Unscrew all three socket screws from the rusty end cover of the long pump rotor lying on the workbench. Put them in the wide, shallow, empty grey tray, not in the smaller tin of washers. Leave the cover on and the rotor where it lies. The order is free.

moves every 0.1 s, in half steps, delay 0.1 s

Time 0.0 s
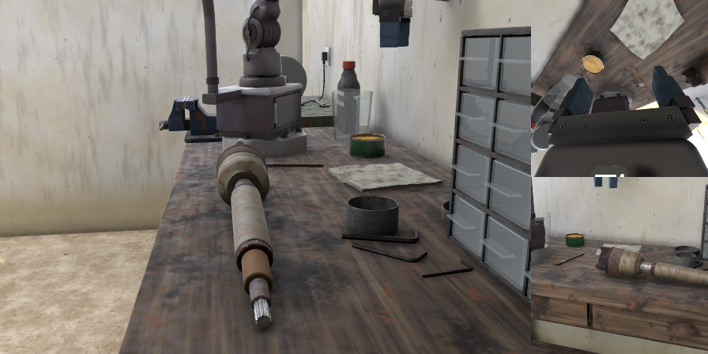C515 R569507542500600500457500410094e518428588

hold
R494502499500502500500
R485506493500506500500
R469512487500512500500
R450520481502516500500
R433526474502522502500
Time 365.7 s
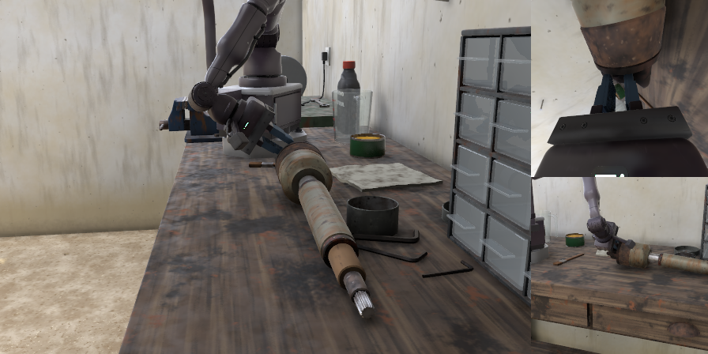C515 R509554504584553510447585503017e505473536

hold
R500502500499498516483
R500504502497496536500
R498506502496496565500
R500506502496494585500e615458550
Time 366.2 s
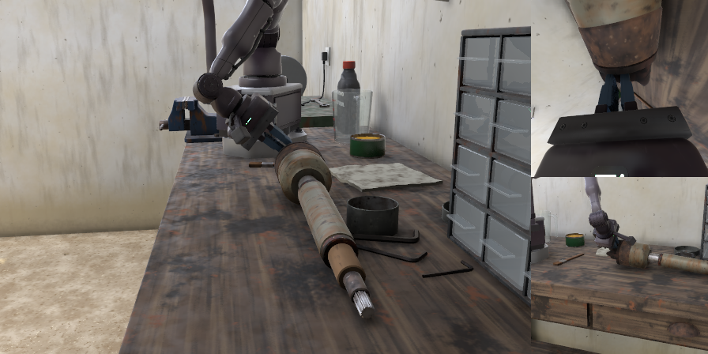C515 R509554504573567510432574501008e508471538

R500506502497492595500e634478562
R500506502496492591500e627502565
R502504502497494557500
hold
hold
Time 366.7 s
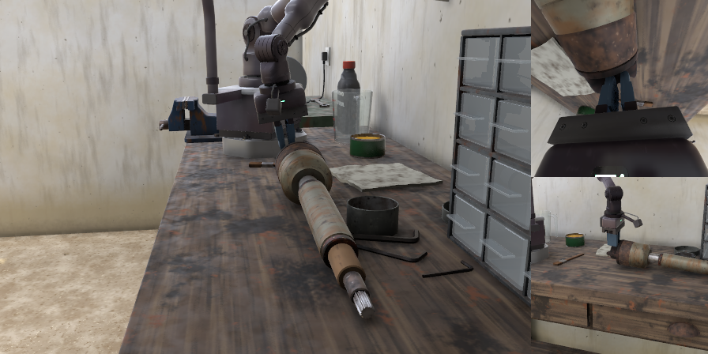C515 R509554504514599509401514494008e537466552

hold
R500502500501502490510
R502502502502502474509
R500502502505504449500
R498498500505506427500
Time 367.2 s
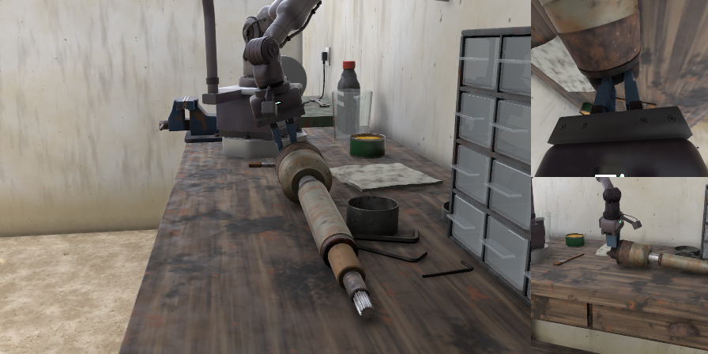C515 R509554504528595510404529495017e533465550

R500498498504508417500e388526444
R502498498505508419500e397544451
R500500500502506440500e423542467
R500500500502504460500
R502500500502502480500
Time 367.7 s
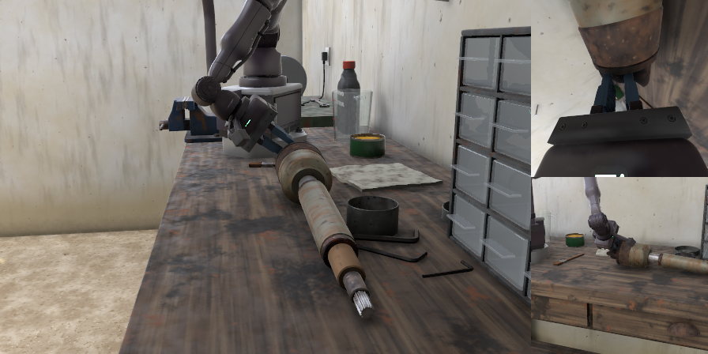C515 R509554504584554510445584503017e504473536

hold
hold
hold
R498502500499498516483
R498502500497496536500
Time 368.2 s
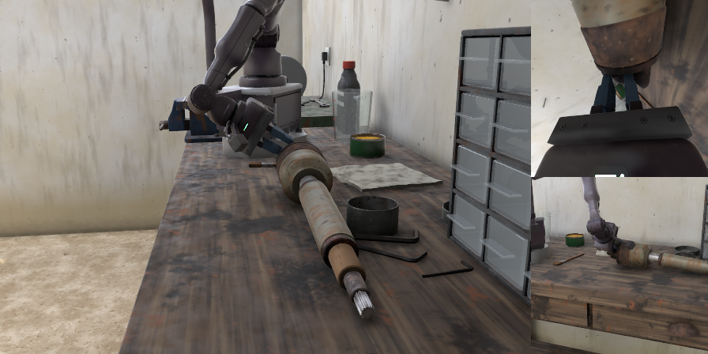C515 R509554504584553510446584504017e504474536

R498508502496494563500
R502506502496492585500e615458550
R500506502495492595500e634476562
R500506502494492591500e627500565
R502504502497496557500e578510541
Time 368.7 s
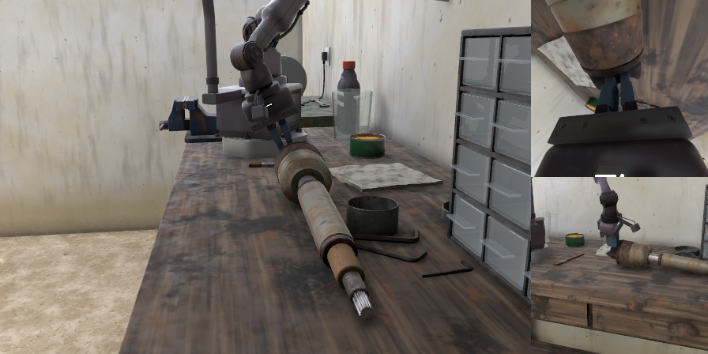C515 R508554504529595510405530496008e527465547

hold
hold
hold
R500502502501500490510
R502502502502502474509
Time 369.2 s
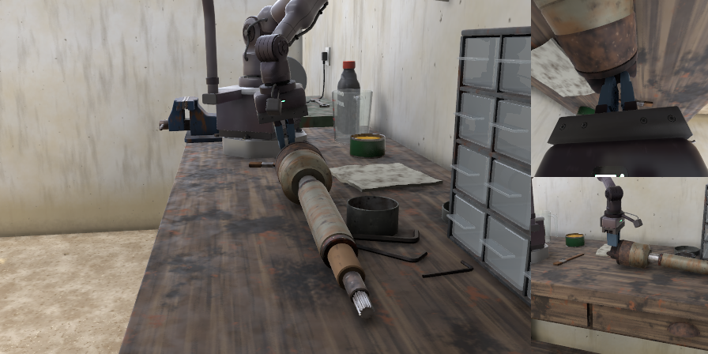C515 R509554504517598509402518495013e536465551

R500502502505504449500
R500498500505506427500e399508447
R500498498504508417500e388526444
R500500498505508419500e393542452
R500500500502506438500e421542467
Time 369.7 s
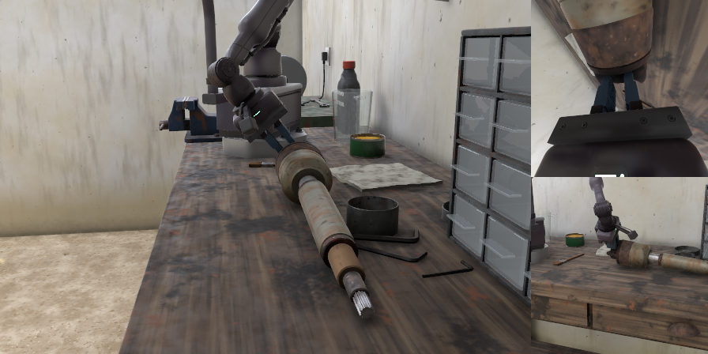C515 R509554504568572511427568501017e516467541

R500500500500504460500
R502500500502502482500
R502500500502500496500
hold
hold
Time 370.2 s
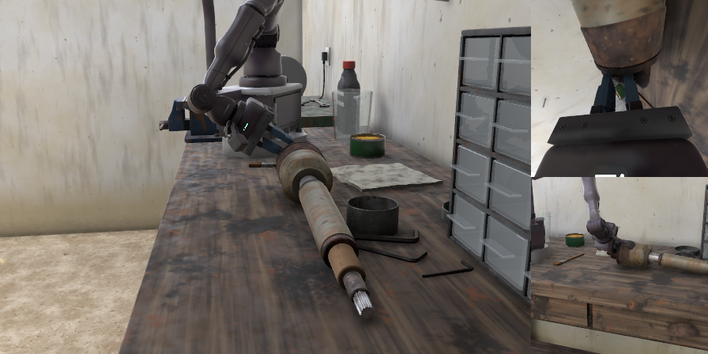C515 R509554504585552510447585504017e504474536

R498502502499498516483
R498502502497496536500
R498504502498494562500
R502506502496492583500
R500506502495492595500e632476562
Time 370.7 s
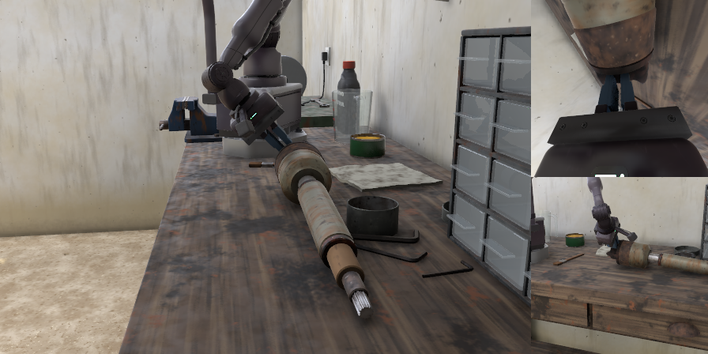C515 R509554504554584511416554498008e519465543

R500504502496492591500e631502564
R502502502497496555500
R502502502500498518500
R496504500
hold
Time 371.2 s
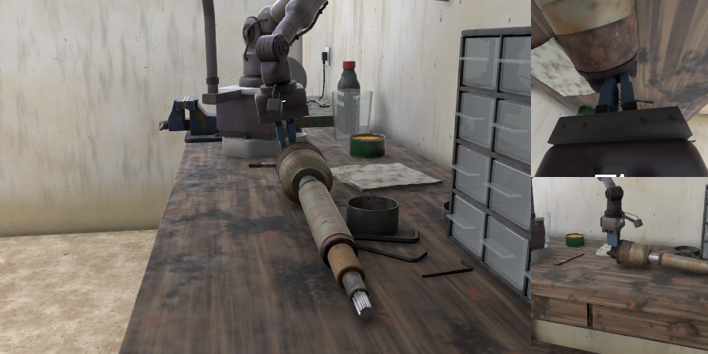C515 R509554504514599509401515494008e537465552

R496504500500500500510
R498502500501500492509
R502500500502502478500
R500500502503504449500
R500498500505506425500e399506447
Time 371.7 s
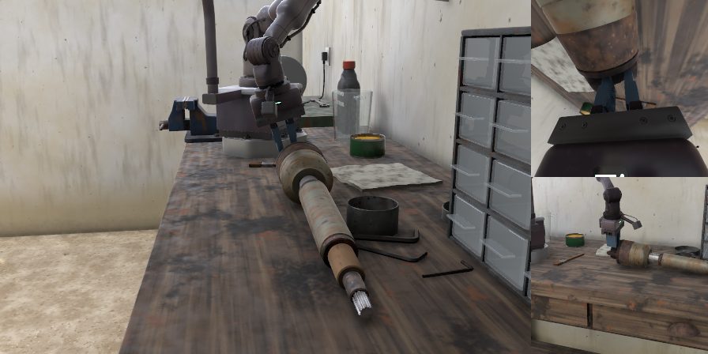C515 R509554504528595510404528496017e533464550

R500498498504508417500e390528444
R500500500505508419500
R500500500502506438500
R500500500500504460500
R502500500500502482500
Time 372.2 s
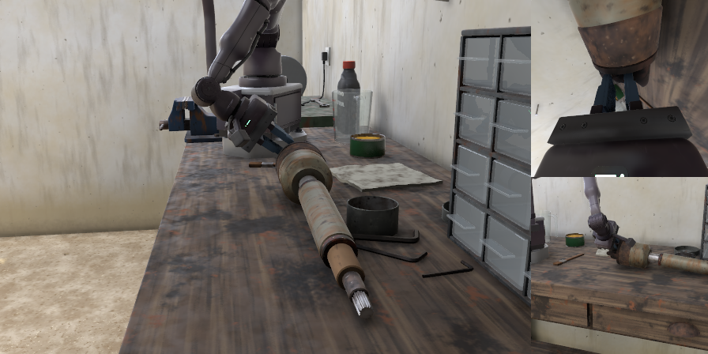C515 R509554504584554510445584503017e504473536

R500500500502500496500
hold
R500500500500500500500
R500500500500500502483
R500502500499498516500
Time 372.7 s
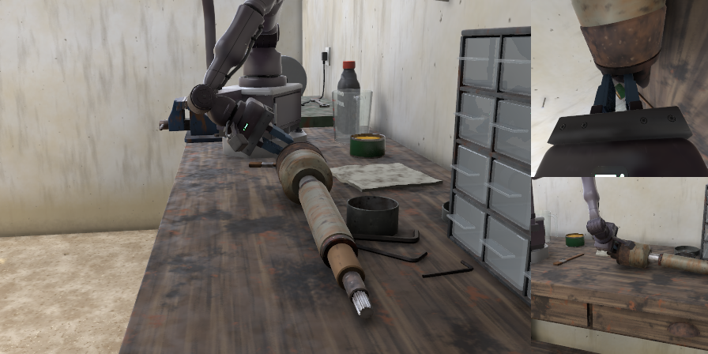C515 R509554504585552510447585503015e503474536

R500506500499498536500
R502506502498496562500
R500508502496492585500e617460549
R500508502495490595500e636478562
R500506502496492591500e627500565
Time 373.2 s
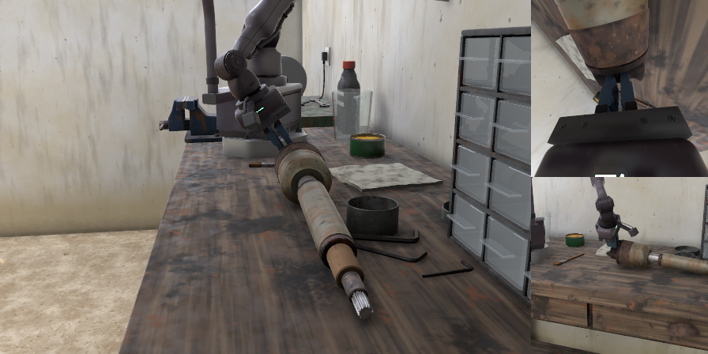C515 R508554504537592510407538497008e527464547

R502504502497496555500e578510541
R502504502500498518500
hold
hold
R502502500501500490510
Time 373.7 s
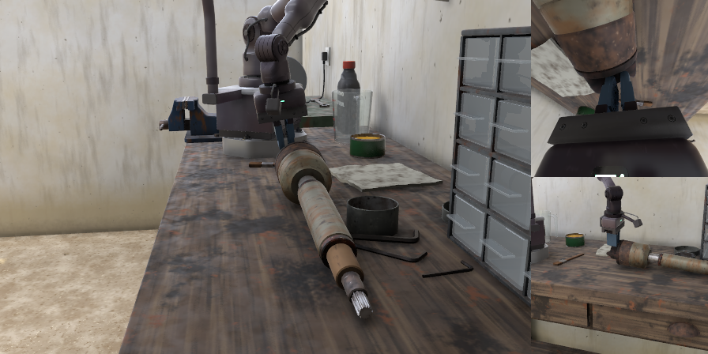C515 R508554504514599509401514494008e537465552

R504502502502502474509
R502502502505504447500
R500498500505506425500
R500498498504508417500
R500500500505508421500e397546451
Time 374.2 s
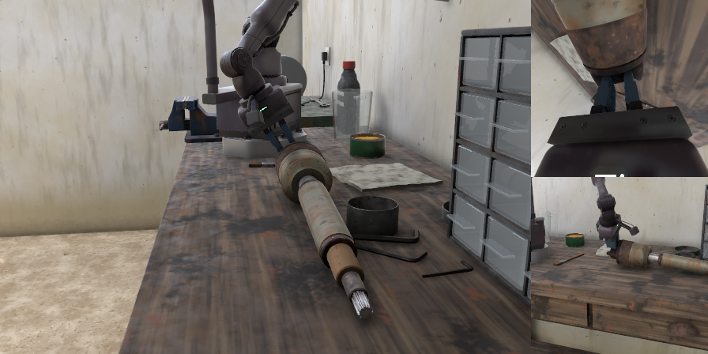C515 R509554504562578511422563500017e515466541

R500500500502506438500
R502500500502504460500
R502500500502502480500
R500500500
hold
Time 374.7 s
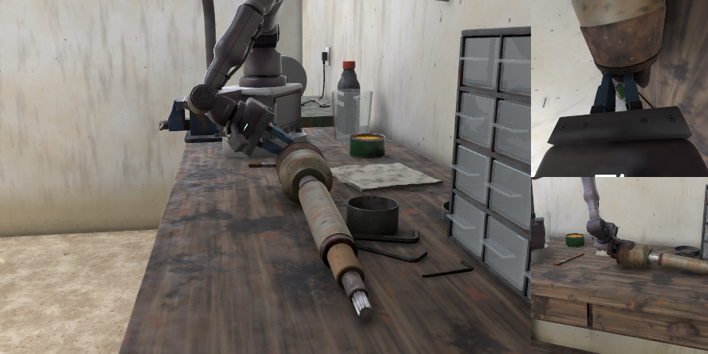C515 R509554504585551510448585504017e503474536

hold
R500502500499498516483
R498502500497496536500
R500506502496494563500
R502506502496492587500e617458549
R502506502495492595500e636476562
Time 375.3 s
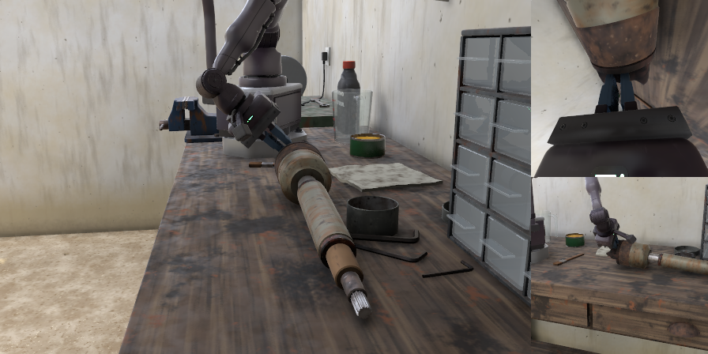C515 R509554504568573511427568501008e512467540

R500506502494492589500e627500565
R502504502497494557500
hold
R500504500
hold
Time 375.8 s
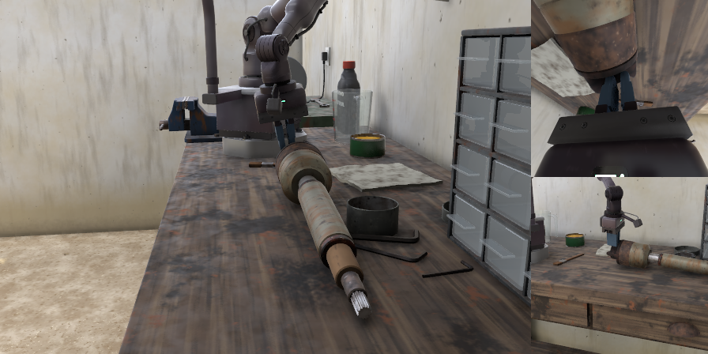C515 R509554504514599509401514494008e536465552

R500504500500500500510
R502502500501500490509
R502502502502502474500
R500500502503504449500
R498498500505506427500
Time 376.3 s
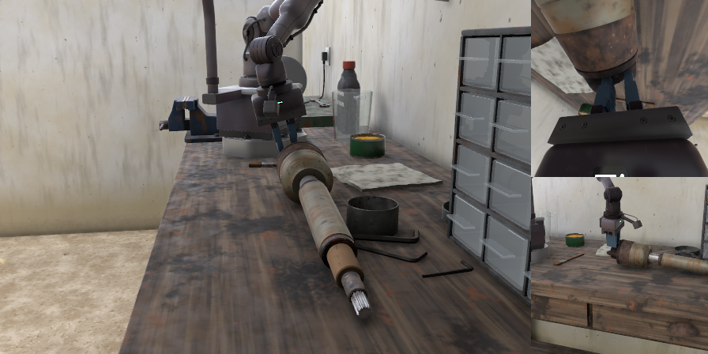C515 R509555504528595510404529496017e527464547

R500498498504508417500e388528444
R500498500505508419500e397546451
R500500500502506438500e423544467
R502500500502504460500e458536480
R502500500502500482500e487522491
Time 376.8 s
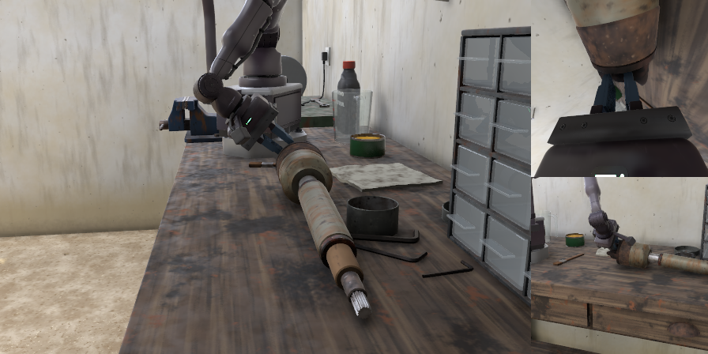C515 R509554504582556510443582503017e504473536

hold
R500500500500500500500
hold
R500502500500500502483
R500502500499500516500
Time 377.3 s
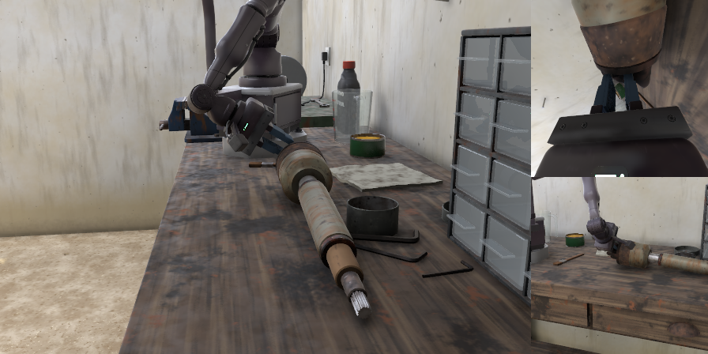C515 R509554504585552510447585504015e504474536

R500506502497498534500
R502506502498494562500
R500506502496492587500e615460550
R500506502495492595500e634478562
R500506502496492589500
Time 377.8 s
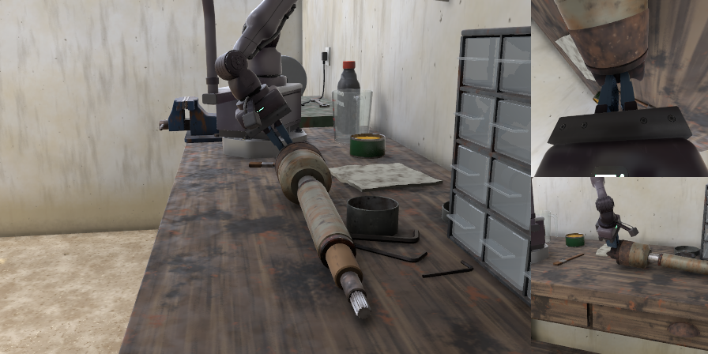C515 R508554504537592510407538497008e528465547

R502504502497494555500
hold
R498504502500500504500
hold
hold
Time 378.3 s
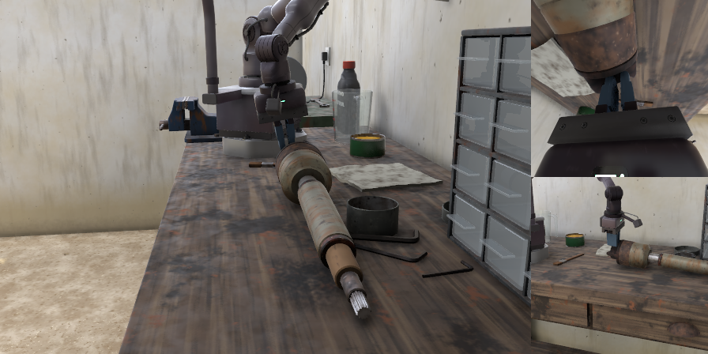C515 R509554504514599509401514495008e537466552

R500502502501500490510
R502502502504502474509
R502502500505504449500
R498498500505506427500e401506447
R498496500504508417500e391524446
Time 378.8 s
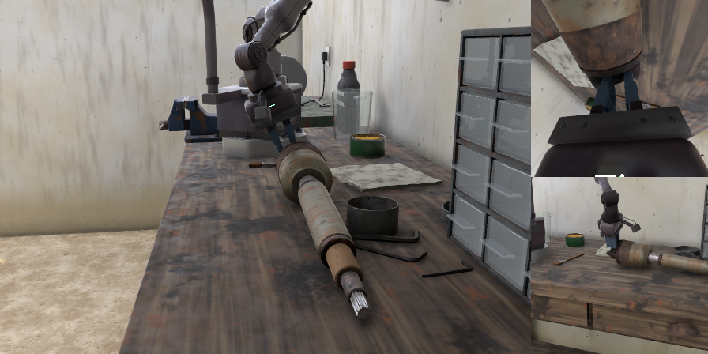C515 R509555504542590511409542498017e528465547

R500498498503508419500e393540452
R502500498502506438500
R502502500502504460500
R502502500500502482500
R500500500
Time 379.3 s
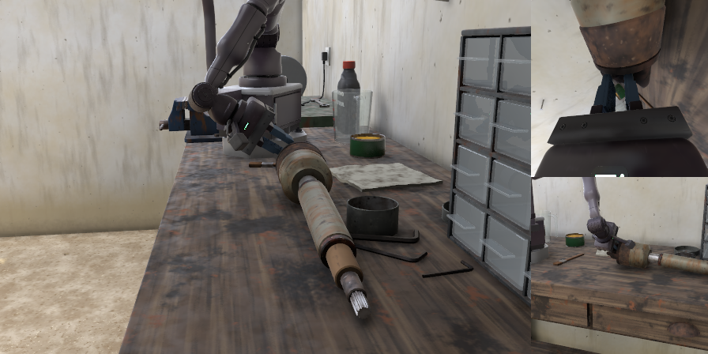C515 R509554504584553510447585504017e505473536

R500500500500500500500
hold
R500500502500500502483
R500502502499498516500
R498506502499496534500
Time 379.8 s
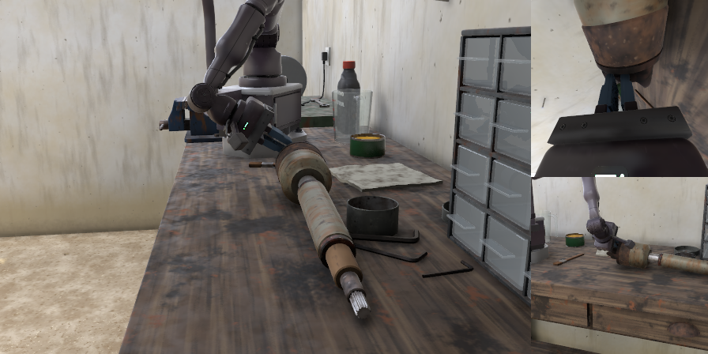C515 R509554504584554510446584503008e504473536

R500506502498494562500
R500506502496492587500e617460549
R502506502495492595500e636478564
R502506502496492589500
R502504502497494557500
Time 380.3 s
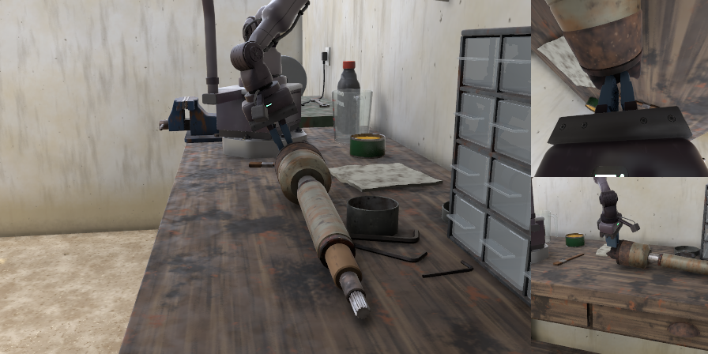C515 R508554504529595510405530496008e528465547

hold
hold
hold
R502502500501500490510
R502502502504502474509
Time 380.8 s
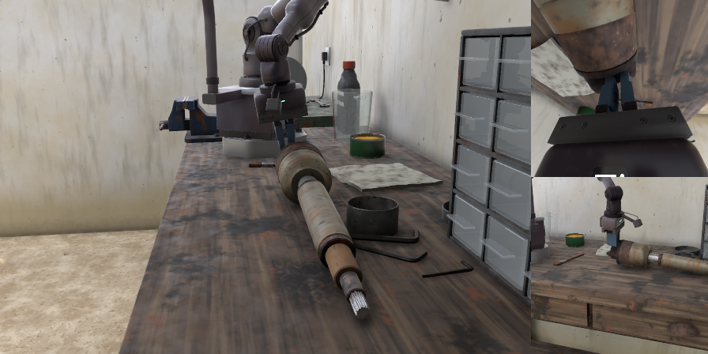C515 R509554504517598509402517495013e536465552

R500502502505504449500
R498498500505506427500e399506447
R500496498504508417500e388526444
R502500500505508419500e395542452
R500500500502506438500
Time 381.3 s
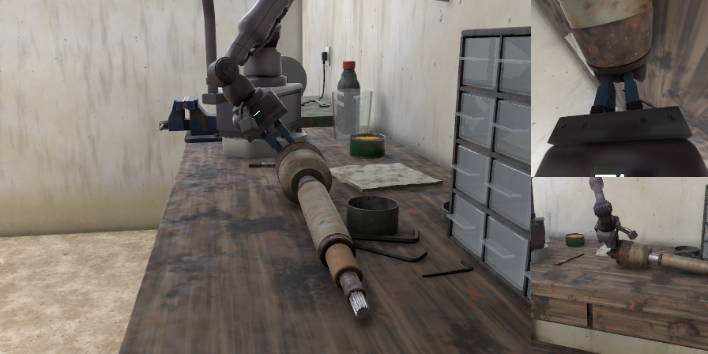C515 R509554504573567511432574502017e511470538

R500500500500504460500
R502500500500502482500
hold
hold
R500502500500500500500
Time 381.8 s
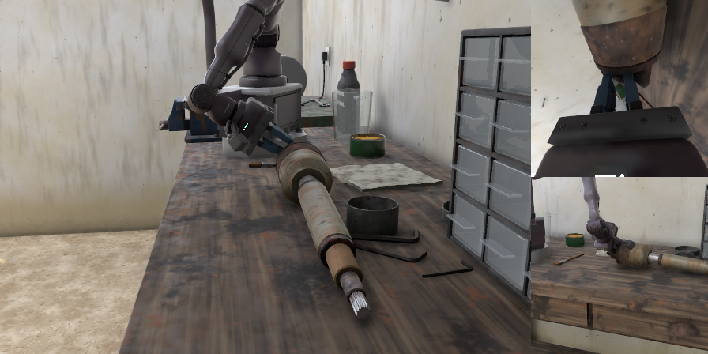C515 R509554504585552510447585503017e504474536

R500502500500500502483
R498502500499498516500
R498504500499496536500
R502506502498494562500
R502506502496492585500e615458550
R502506502495492595500e634478562
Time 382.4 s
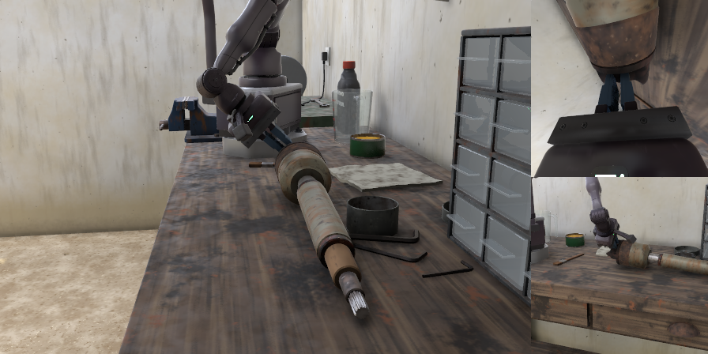C515 R509554504561579511421561500008e520465543

R500504502496492589500e627502565
R502504502497494555500
R502504500500498520500
R500504500
hold
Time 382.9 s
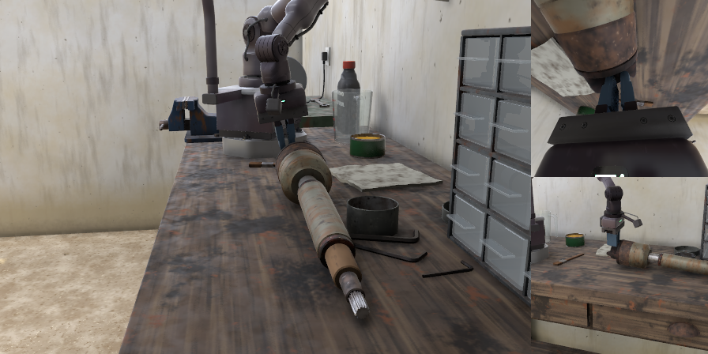C515 R509554504514599509401514495008e537466552

R500504500500500500510
R500502500501500490509
R502502502502502474500
R500500502503504449500
R500498500505506427500
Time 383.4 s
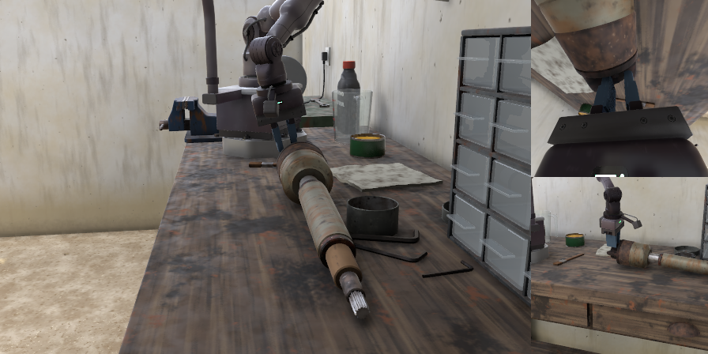C515 R509555504524597510403524495017e533465550

R500496498504508417500e388526444
R500498498505508419500
R500500500502506440500
R500500500502504462500
R502500500502502480500
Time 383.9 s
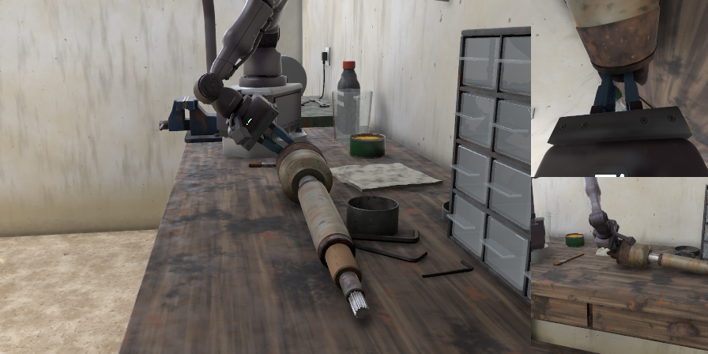C515 R509554504580560510440580503017e506471537

hold
hold
R498502500499498516483
R498502500497496536500
R498506500496494565500
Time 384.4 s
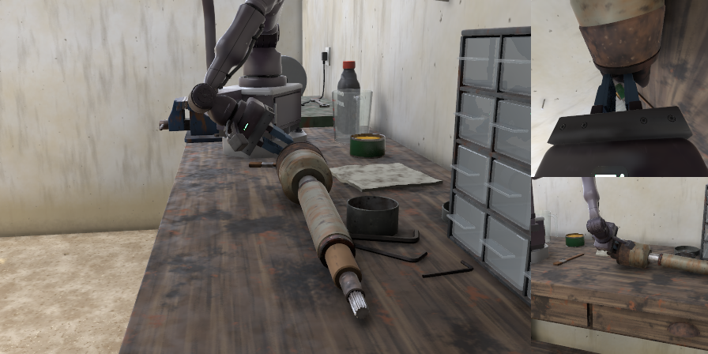C515 R509554504583555510444583503009e505472537

R500504502496492585500e617458549
R500506502495492595500e634476562
R500504502494492589500e627500565
R502502500497494555500e578510541
R502502500500498520500
